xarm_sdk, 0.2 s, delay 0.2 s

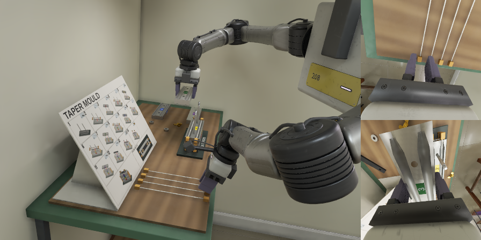R 396 -412 206, 0 -1 -100, -93 36 0, 56. L 415 15 68, 32 -12 -94, -35 -94 0, 23. Base. Camera 658 657 542, -21 -90 -38, -98 19 8
right.set_servo_cartesian([395.7, -411.5, 205.8, -179.9, -0.3, -111.0])
right.set_gripper_position(505)
left.set_servo_cartesian([414.7, 14.6, 68.4, -179.9, -20.2, -20.7])
left.set_gripper_position(207)
base.move(0.0, 0.0, 0.0)

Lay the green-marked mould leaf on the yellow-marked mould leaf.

right.set_servo_cartesian([397.0, -404.7, 209.4, -180.0, -0.2, -111.0])
right.set_gripper_position(415)
left.set_servo_cartesian([414.3, 13.5, 68.5, -179.8, -20.1, -20.9])
